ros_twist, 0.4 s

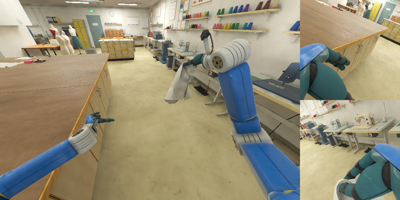R 649 -184 1253, 65 59 -48, 67 -74 0, 0, tips 17 41 124, 17 55 125, 6 45 63. L 561 272 969, 78 -38 -50, -44 -90 0, 96, tips 15 12 123, 21 -106 124, 4 -106 125. Base. Head 0 36. Camera 140 1 1403, 81 0 -59, 0 -100 0

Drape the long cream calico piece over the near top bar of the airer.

right_twist: {linear: {x: 0.000, y: 0.001, z: 0.000}, angular: {x: 0.00, y: 0.00, z: 0.00}}
right_gripper: {position: 0.000}
right_thumb: {thumb_x: 0.000, thumb_y: 0.000, thumb_z: 0.000}
right_index: {index_x: 0.000, index_y: 0.000, index_z: 0.000}
right_middle: {middle_x: 0.000, middle_y: 0.000, middle_z: 0.000}
left_twist: {linear: {x: 0.000, y: 0.000, z: 0.000}, angular: {x: 0.00, y: 0.00, z: 0.00}}
left_gripper: {position: 0.096}
left_thumb: {thumb_x: 0.000, thumb_y: 0.000, thumb_z: 0.000}
left_index: {index_x: 0.000, index_y: 0.000, index_z: 0.000}
left_middle: {middle_x: 0.000, middle_y: 0.000, middle_z: 0.000}
cmd_vel: {linear: {x: 0.254, y: 0.009}, angular: {z: 0.020}}
head: {pan: 0.00, tilt: 0.00}
